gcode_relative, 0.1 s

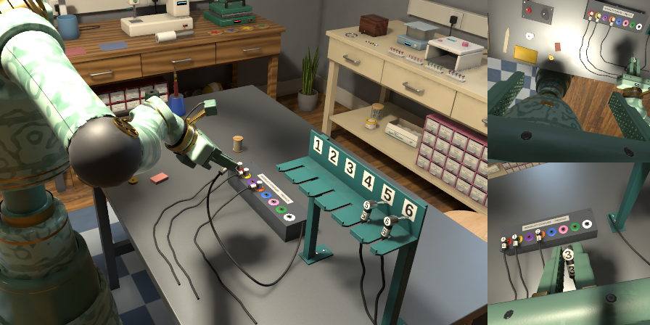R 408 -330 217, 76 -1 -65, -1 -100 1, 13. L 408 -57 575, 1 0 -100, 0 -100 0, 110. Camera -13 -1125 760, 43 74 -52, 87 -49 2

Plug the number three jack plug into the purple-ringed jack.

T1 G91 G1 X17.0 Y15.6 Z-3.2 A0.1 B3.8 C0.0 S0.4
